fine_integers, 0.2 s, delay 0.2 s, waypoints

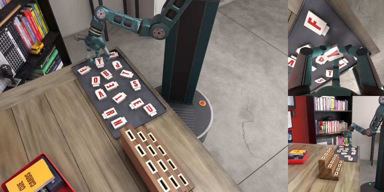R 111 -446 794, -2 -1 -100, -81 59 1, 34, tips 0 -27 152, 16 9 148, -26 15 151. Base. Camera 920 -97 1587, -60 -9 -79, -13 99 -1
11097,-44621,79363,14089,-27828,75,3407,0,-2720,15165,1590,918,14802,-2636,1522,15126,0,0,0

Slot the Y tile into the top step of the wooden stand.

21292,-42327,81731,16200,-24461,1940,1933,0,-147,13870,-410,-82,13702,566,-480,13125,-35,0,1
